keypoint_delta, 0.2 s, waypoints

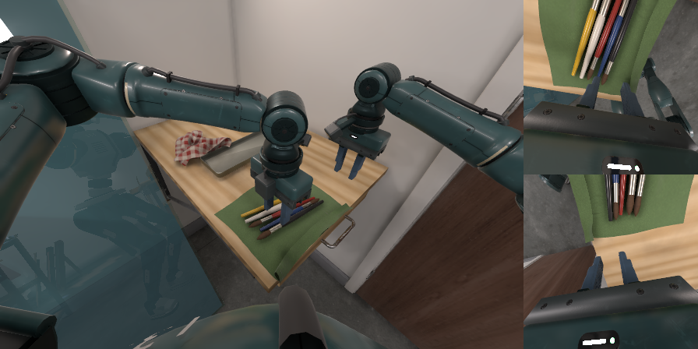R 211 334 389, 0 100 0, -67 0 74, 30. L 31 343 268, 0 100 0, 65 0 -76, 38. Base. Head 8 42. Camera 1250, 0 67 74, 100 0 0

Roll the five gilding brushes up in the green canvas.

R500500500 L495521502497500498503500502
